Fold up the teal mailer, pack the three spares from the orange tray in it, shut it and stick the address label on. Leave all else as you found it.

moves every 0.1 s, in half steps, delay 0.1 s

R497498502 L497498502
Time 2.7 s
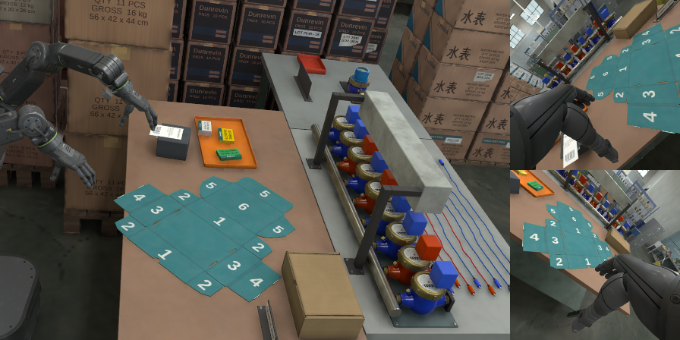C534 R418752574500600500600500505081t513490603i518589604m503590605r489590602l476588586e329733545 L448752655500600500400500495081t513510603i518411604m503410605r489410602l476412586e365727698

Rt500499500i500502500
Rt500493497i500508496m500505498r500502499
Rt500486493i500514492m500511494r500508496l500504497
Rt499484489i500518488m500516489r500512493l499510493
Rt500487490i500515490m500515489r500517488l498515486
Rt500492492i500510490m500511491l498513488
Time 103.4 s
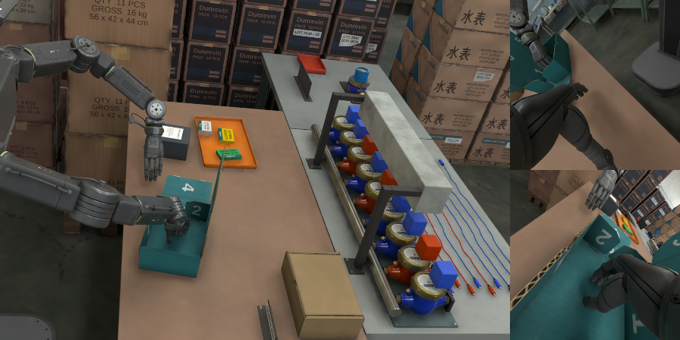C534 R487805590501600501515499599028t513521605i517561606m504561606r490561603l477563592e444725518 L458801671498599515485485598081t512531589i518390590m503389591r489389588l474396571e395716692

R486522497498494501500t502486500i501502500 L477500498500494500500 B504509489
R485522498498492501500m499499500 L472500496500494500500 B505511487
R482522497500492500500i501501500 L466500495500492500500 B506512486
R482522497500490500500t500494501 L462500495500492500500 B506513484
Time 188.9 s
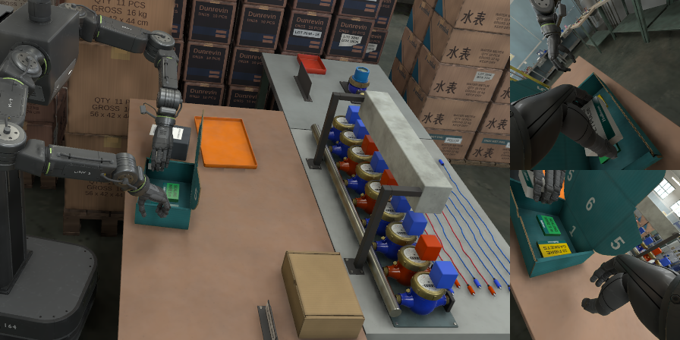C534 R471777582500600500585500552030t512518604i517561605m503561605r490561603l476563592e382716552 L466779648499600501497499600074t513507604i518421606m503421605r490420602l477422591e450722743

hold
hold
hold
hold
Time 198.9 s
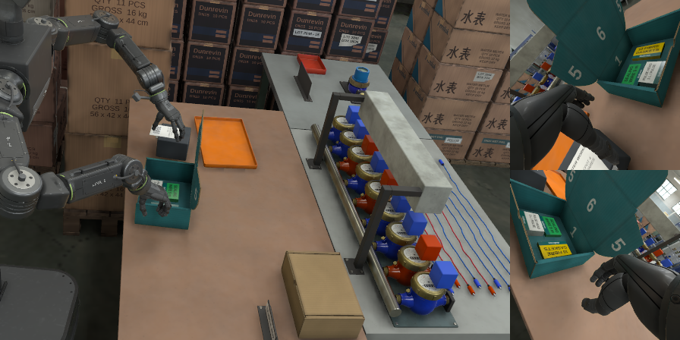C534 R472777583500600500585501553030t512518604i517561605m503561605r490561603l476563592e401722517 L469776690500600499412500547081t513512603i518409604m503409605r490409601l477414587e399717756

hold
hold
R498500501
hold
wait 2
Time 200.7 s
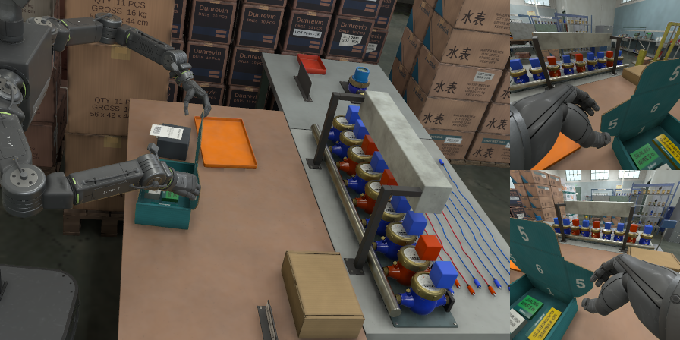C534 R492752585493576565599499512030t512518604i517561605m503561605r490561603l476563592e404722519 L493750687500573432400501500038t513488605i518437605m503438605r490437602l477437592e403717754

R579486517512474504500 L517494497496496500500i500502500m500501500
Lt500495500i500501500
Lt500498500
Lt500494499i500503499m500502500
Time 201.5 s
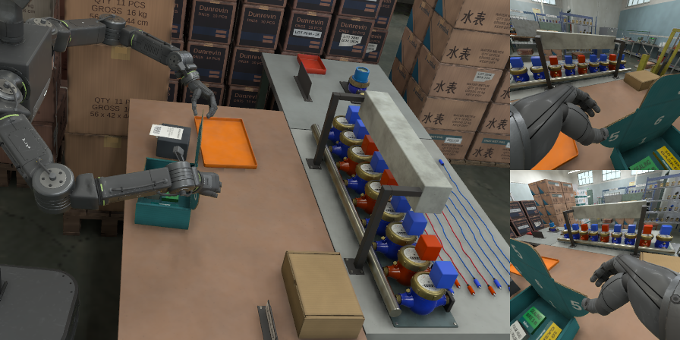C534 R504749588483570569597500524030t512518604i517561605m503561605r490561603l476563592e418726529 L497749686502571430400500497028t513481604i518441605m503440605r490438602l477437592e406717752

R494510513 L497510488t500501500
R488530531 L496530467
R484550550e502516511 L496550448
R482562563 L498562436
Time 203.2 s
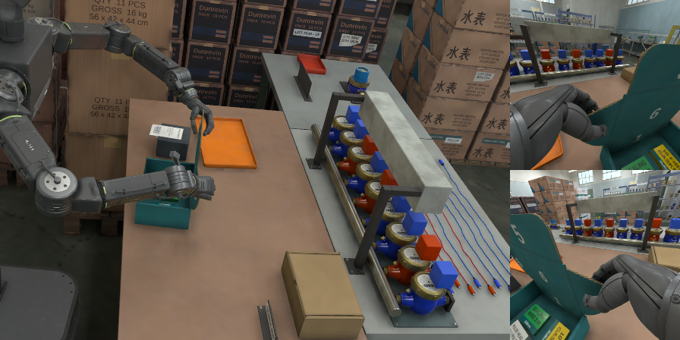C534 R502760598483570569597500524019t513523604i517554605m503555605r490554603l477556592e418730531 L497760675502571430400500497019t513476605i518444605m503445605r490445602l477444592e411721747

Rt500504500i500495500m500495500r500494499l500495500 Lt500495500i500504500m500505500r500506500l500505500
Rt500504500i500495500m500495500r500494499l500494500 Lt500495500i500504500m500505500r500506500l500505500
Rt500504500i500494500m500495500r500494500l500494500 Lt500495500i500505500m500505500r500506500l500505500
Rt500504500i500494500m500495500l500494500 Lt500495500i500505500m500505500r500506500l500505500
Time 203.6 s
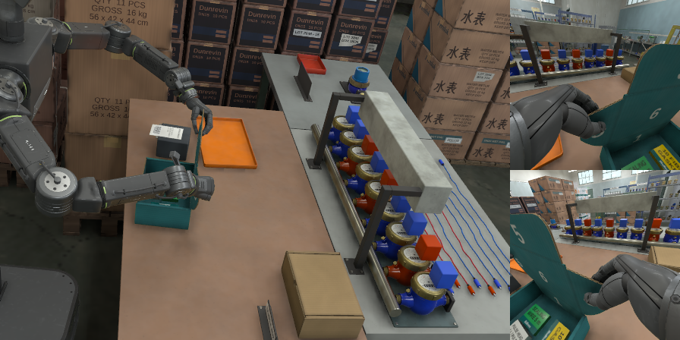C534 R502760598483570569597500524008t513528604i517548606m503548605r490546602l477549592e418730531 L497760675502571430400500497008t513471605i518449605m503452605r490452603l477450592e411721747

Rt500505500i500495500m500495500 Lt499495500i500505500m500505500l500505500
Rt500502500m500498500 Lt500500499i500505500r500501499l500503500
Rt501511496i500493497m500498498r500498499l500496500 Lt500496499i500503500m500501499r500502499l500503500
Rt502521490i499488494m501496496r500496498 Lt501485495i499505498m500503498l500503500
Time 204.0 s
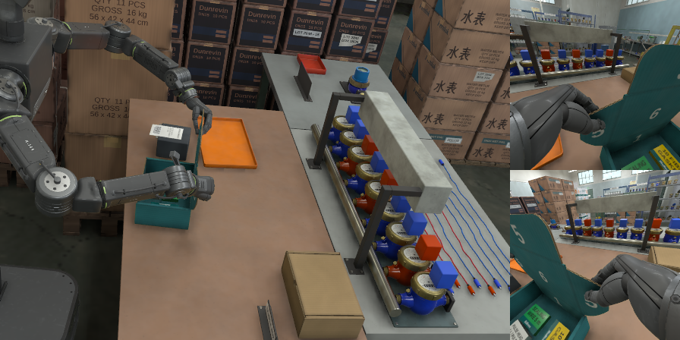C534 R502760598483571569597500524001t513530605i518544606m503544606r490543603l477544592e418730531 L497760675502571430400500497001t513469605i518455606m503456606r490456603l477456592e411721748

Rt504528485i498485492m501493496r501495498 Lt503474489i499509495m501505497r500503499
Lt504469484i499513493m501508496r501505498
Ri498484492 Ll501502499
Rt503526487 Lt503471485i497514493m500509495
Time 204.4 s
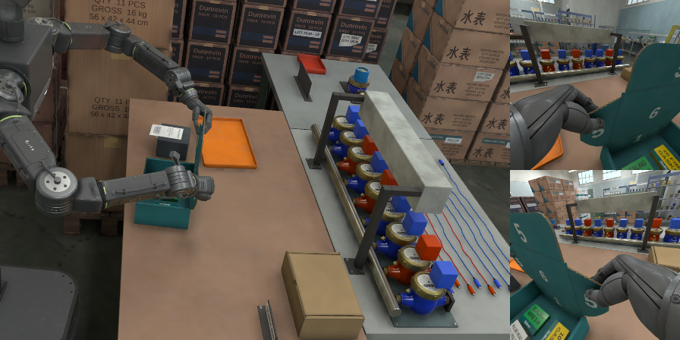C534 R502760598483571569597500524000t513533604i519543605m504543604r490542602l476540592e418730531 L497760675502571430400500498000t514466605i520456605m504456605r489457602l477458592e411721747

R494498501500506500500l501498499 Lt502470484m500508496
R490500499500518500500 Li496514493
R485500498500530500500 L491500501500488500500t503471485
R482500497499538498500 L480502498501466502500
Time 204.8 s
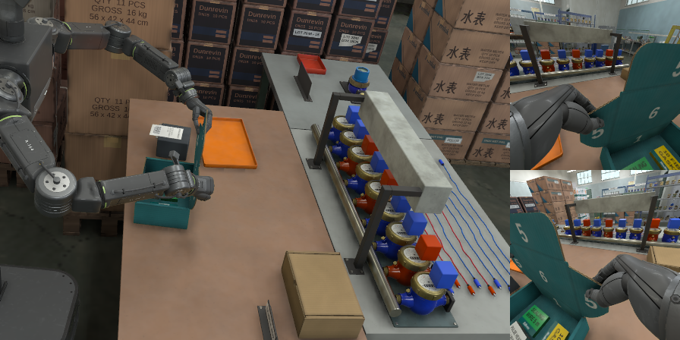C534 R501760598485571569598500521000t513533604i516543605m504542604r490541602l477539592e417730531 L497760675502571430400500498000t513466605i515456605m503457605r490458602l477459591e411721747

R478498499500542500500 L472502496501444502500
R477498500500546500500 L467502492500428500500
R478498502500548500500 L468500489499418498500
R477500505500550500500 L471500487498414497500
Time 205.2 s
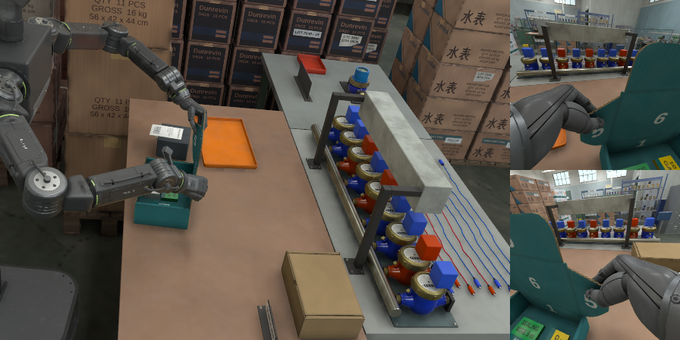C534 R499760598500571570600500500000t513533604i516543605m504543605r490541602l476539592e413727526 L494760674516572432403499476000t513465605i515456605m503456605r490458602l477459591e408723749

R478500506502554499500 L475498482498422497500
R478500506502556499500 L477498479498444497500
R477500509502560499500 L480500472
R475500513502568499500e509542525 L486500469m501509495l499501500
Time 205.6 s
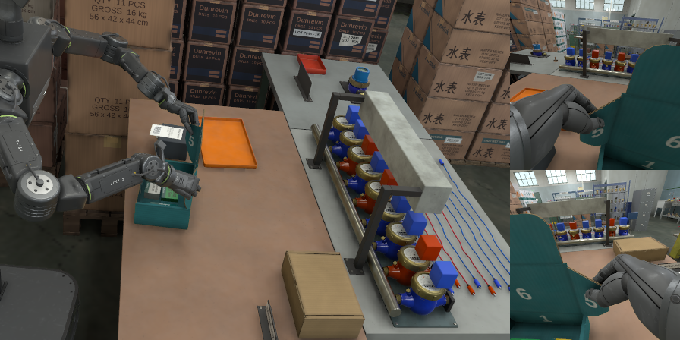C534 R496760599519571568596500474000t513533604i516543605m504543605r490541602l476539592e409730524 L491760673542571444420500440000t513466605i515456605m503456605r490457602l477459592e410731745

R473498517502568499500 L491500466
R474498523502550499500 L495500465t502473485i501517492l500501500
R477498528 L499500468
R483500534503512501500
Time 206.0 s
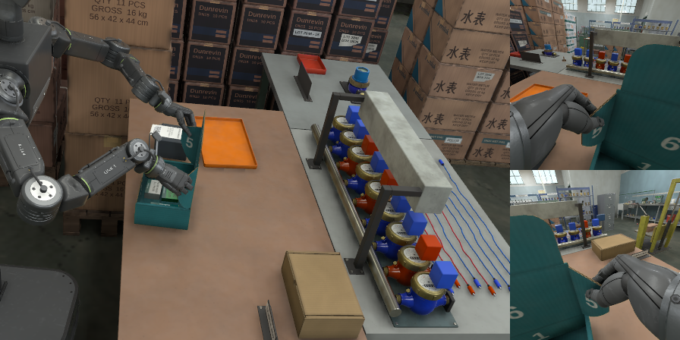C534 R493760600540571558583499444000t513533604i516543605m504543604r490541602l477539591e410735528 L490760669546571447424501435000t514465604i516453605m503456605r490460601l476460591e412734741

R488500538t502525487i500481491m500495497 Lt500474486i499516493
R493502537
R496502535t500524488i500480491 Lt499474486i500518492
Lt499475487i502521490m501511495
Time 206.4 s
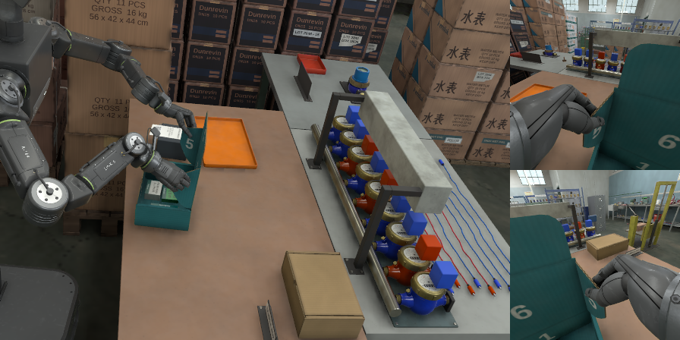C534 R491760603544571555578499438000t515534603i516547606m504544604r490538601l477539591e413738531 L490760667547571448425501434000t515464604i514452606m503455605r490461601l477461591e413734740

R499502524t501525487m500492497 Lt498476487i502519491
Lt502473485i501519492m501510495
hold
hold
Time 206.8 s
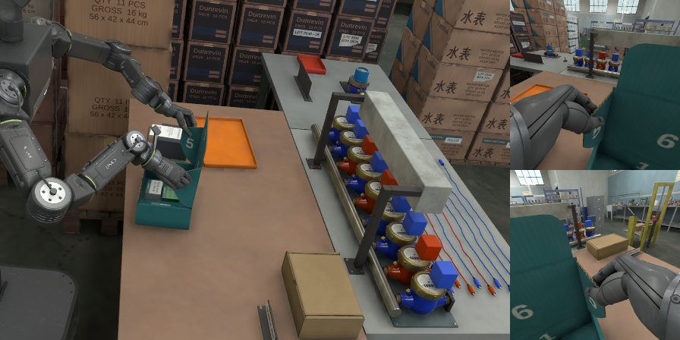C534 R492760605545571554578499437000t516536603i517549607m503545605r490538601l477539591e414739532 L490760668547572449425501433000t515463604i515451606m502454606r490461601l477461591e413734740

hold
R497504514t500520489i500480492m500493496 L496504490t501479489i503519493m502510496
R495504510t500509497i500492498m500497499 L495504496t500491496i502508498m501504498
R491502501t500499500i501500500m501500500 L490502504t500501500i500499500m500499500r500499500e493492511
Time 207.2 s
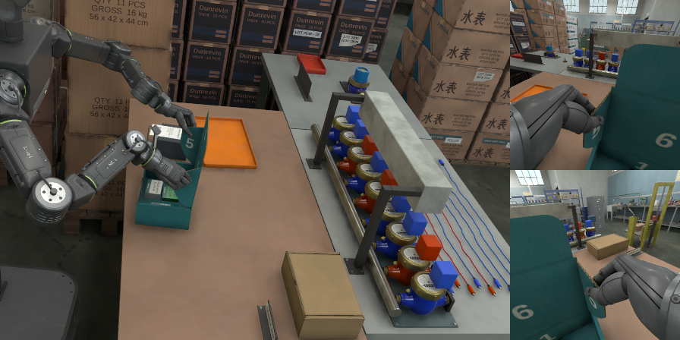C534 R492760605545571554578499437000t516536603i515549607m503545605r490538601l477539591e414739532 L490760667547571449425502434000t515462603i513450606m502454605r490461601l477461591e414734740

R485500488503492501500i501501500m500501500r500501500l500501500 L485500514496508500500l500499500
R481500469504476500500t499498500i501501500m500502500r500502500l500503500 L478500530493522500500t500502500i499499500m500498500r500498500l500497500
R479500454508460498500t499498500i500501500m500502500r500503500 L475500546491540496500t500502500i499498500m500497500r500498500
R482500436511446495500t500495500i500505499m500505500r500505500l500505500 L477500566490554495500t500505500i499496500m500495500r500496500l499495500
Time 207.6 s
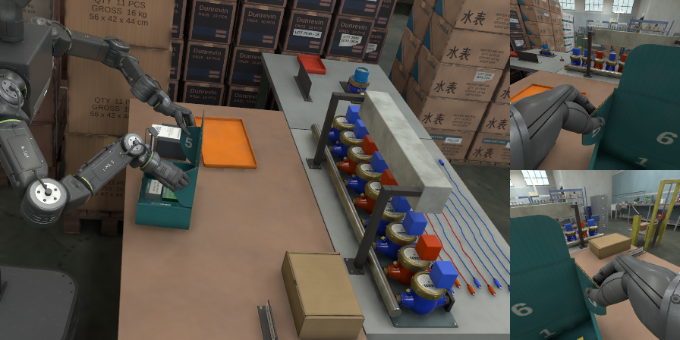C534 R490760603541570558582500443003t516534603i516551607m503547606r490540601l477540591e411738530 L488760670544570444421500438002t515465604i513448606m502452605r490458601l477459591e411733743

R490500424514440496500t498488501i501509499m500510500r499516501l499514501 L487500578487560494500t498513500i501492499m500491500r499486500l499483501
R514500423511440495500t497480501i501513499m500514500r499525500l499519501 L510498576488560496500t497521500i502488499m501488500r499480501l500483501
R538496432508444498500t497479501i501514499m500515500r500523500l499521501 L533498569491556496500t498522500i504485500m501485500r500482501l501482501
R558494445505450497500t498481500i501515499m500517500r500519500l499521500 L552494555493552497500t499519500i503483500m501483500r501485501l500480499
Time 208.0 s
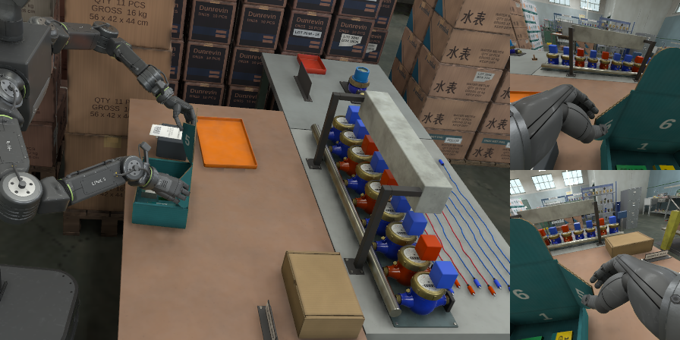C534 R488761593521566572596501471030t514518605i517562606m503559606r489561602l476557592e401728519 L486761680524566429406499466029t514481604i514438605m502441605r489441602l476442592e399726754

R568492462502454496500t499487500i501512500m500515500r500513500l501515499 L563492541498546497500t499513500i503487500m501485500r500485500l499483498
R565492476502456496500i500508500l502508498 L566490530498542497500i502494500r500488500l500489498
R546490491502466496500t500497500l501505498 L548488517499532494500t500504500
hold
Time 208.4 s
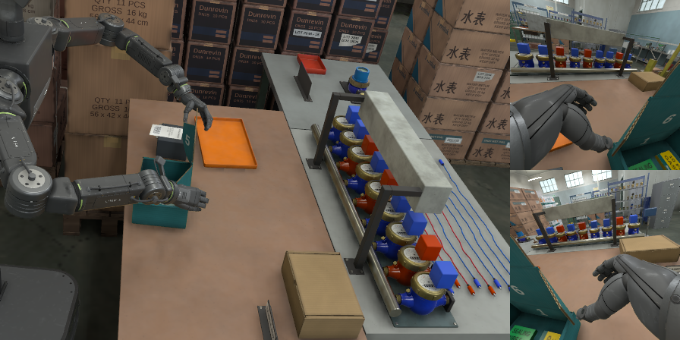C534 R498761587502565576600501496062t513502605i517576606m503576606r489577602l477574592e406723520 L495761686506565425400498491061t512497604i518423606m503424605r490424603l476423591e404718754

Ll501499500
R498496501502496499500 L499496498499504498500
hold
R498500501l500503499
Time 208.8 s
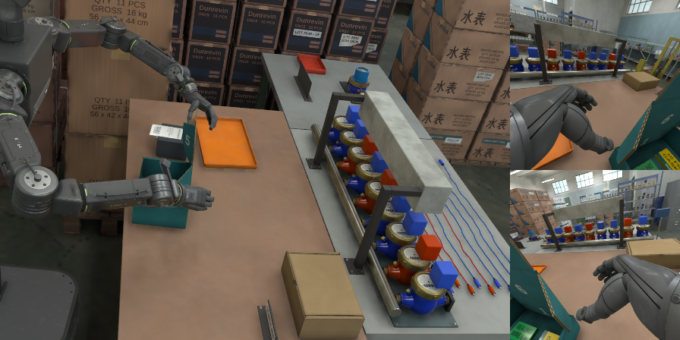C534 R500760587498564577600500502062t513502605i517577606m503577606r489577602l477575592e409725522 L497760686502564424400500497063t513498604i518423606m503423605r490423603l477422591e406719752

hold
hold
R486498511 L484498493500498500500
R474500526499498498500 L468500487
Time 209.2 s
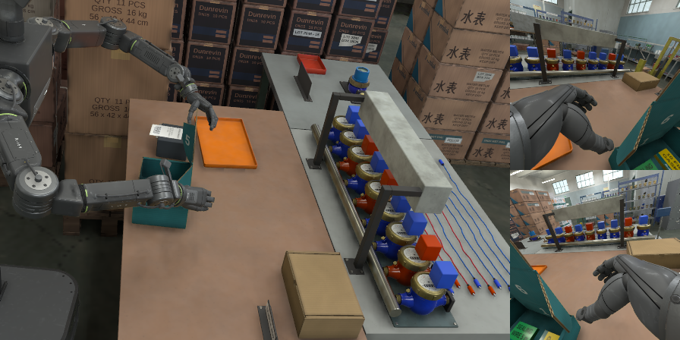C534 R500760587498564577600500503062t513502605i517577606m503577606r489577602l477578591e409725522 L497760686502564423400500497063t513498604i518423606m503423605r490423603l477422591e406720751

R472500534 L467500478
R479500534 L477500474
R484498531500498500500 L485498472e508484498
R483498529 L484500470
